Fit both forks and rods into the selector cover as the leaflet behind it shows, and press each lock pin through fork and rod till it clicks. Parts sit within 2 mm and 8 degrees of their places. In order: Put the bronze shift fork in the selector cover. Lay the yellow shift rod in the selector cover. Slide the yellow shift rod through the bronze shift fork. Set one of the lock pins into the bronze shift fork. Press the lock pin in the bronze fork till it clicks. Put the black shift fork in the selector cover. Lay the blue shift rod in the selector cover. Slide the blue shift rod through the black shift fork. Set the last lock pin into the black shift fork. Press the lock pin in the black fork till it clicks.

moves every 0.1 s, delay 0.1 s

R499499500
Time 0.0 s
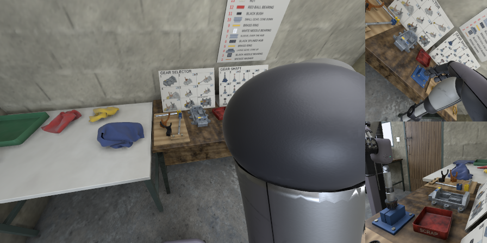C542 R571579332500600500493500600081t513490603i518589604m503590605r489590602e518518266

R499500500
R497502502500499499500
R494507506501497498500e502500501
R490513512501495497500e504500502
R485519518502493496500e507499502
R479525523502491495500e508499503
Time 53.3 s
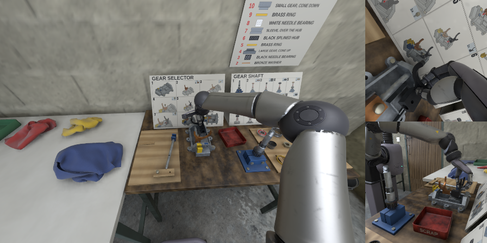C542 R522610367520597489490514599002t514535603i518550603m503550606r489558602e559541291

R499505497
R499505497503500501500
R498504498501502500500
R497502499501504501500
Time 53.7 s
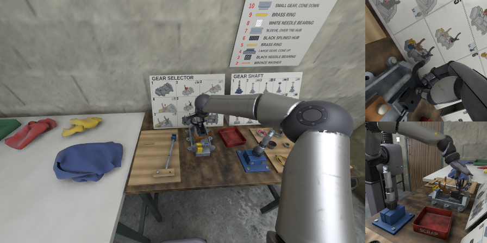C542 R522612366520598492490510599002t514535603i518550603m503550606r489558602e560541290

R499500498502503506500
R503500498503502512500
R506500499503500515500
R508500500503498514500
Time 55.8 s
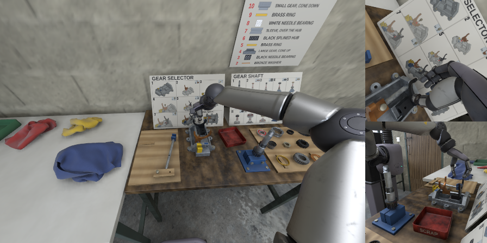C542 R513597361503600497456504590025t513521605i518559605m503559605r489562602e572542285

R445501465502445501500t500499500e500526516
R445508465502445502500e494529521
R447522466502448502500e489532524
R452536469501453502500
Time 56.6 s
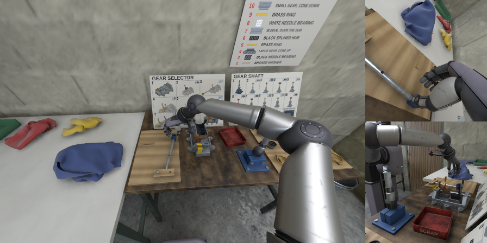C542 R486611344501600503402500517026t513520605i518559605m504559606r489559602e567558296

hold
hold
hold
hold
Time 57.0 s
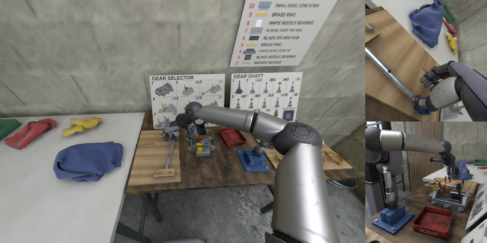C542 R485615343500600503401500514026t513520605i518559605m504559606r489559602e567560297

R499514499t500502500i500497500m500497500r500498500
R499527499t500506499m500498500
R499533498t500502500m500498500
R499528499
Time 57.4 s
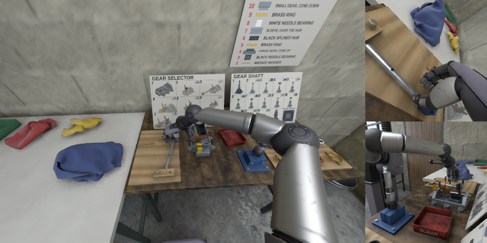C542 R485620343500600502401500515020t513524604i518556605m504557606r489557602e567562297

R499518499
Rt500499500
hold
hold
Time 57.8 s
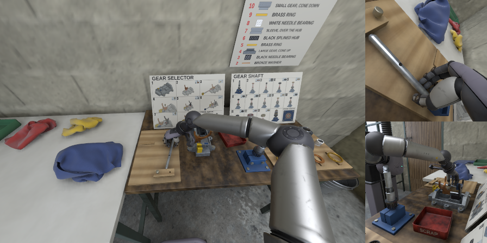C542 R485625343500600503401500515021t512523605i518556605m504557606r489557602e566564298

hold
Rt501506500i500497500m500495500
Rt501511499i500493498m500493497
Rt501511498i501492498m500493497
Rt501513497i500493498m500493497
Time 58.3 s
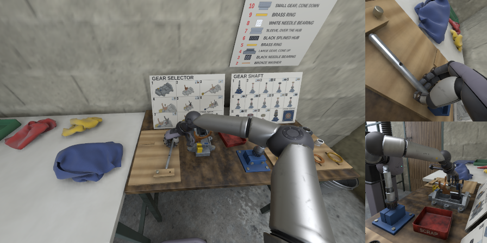C542 R485625343500600503401500515010t513529604i518551604m504551604r489557602e566564298

Rt501514496i500493498m500493497
Rt500514496
Rt500514495i499493497
Rt499515495
hold
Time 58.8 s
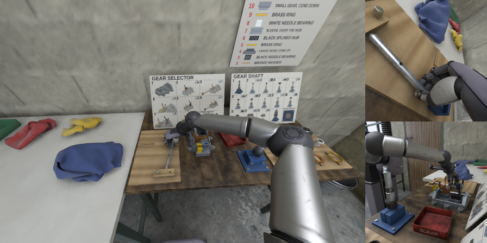C542 R485625343500600503401500515008t513530604i519550604m503550604r489557602e566564298

hold
R499491500
R499482500e502496498
R500467499e503490496
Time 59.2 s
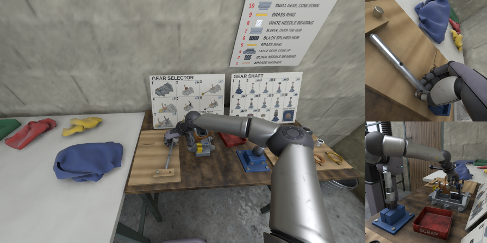C542 R485624343500600502401500515008t512530605i518550604m503550604r489557602e566563297

R502455497500503500500e506482492
R506443492500513500500e511469484
R512439487500525500500
R518445482500537500500
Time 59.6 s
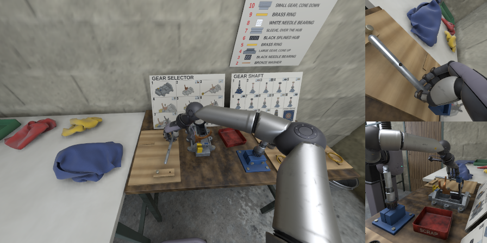C542 R487609341501600502403500525008t512530605i518550604m503551604r489557602e569555294

R523455478500545501500
R525468475499549501500e514448455
R526477475499552502500e508451455
R526485475499553502500e501456458
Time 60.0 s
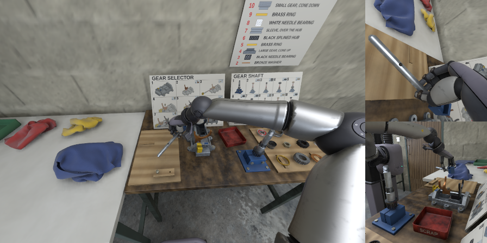C542 R494598335501600501426500567008t512530605i518550604m503550604r489557602e574539281

R526490475500553502500e494459461
R526494475500553501500e489463465
R527496476500553501500e486469471
R527498476500554501500e488479480
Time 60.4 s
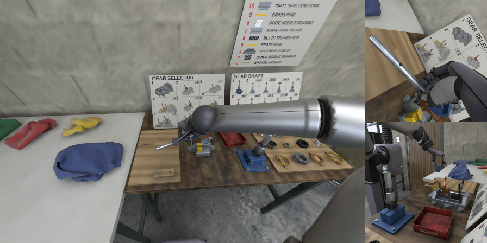C542 R503596327500600500472500596008t512530605i518550604m503550604r489557602e572528270

R527498476500554501500e491488489
R527498476501554501500e493494497
R527498476501553501500e494498503
R527500475501553500500e490496504
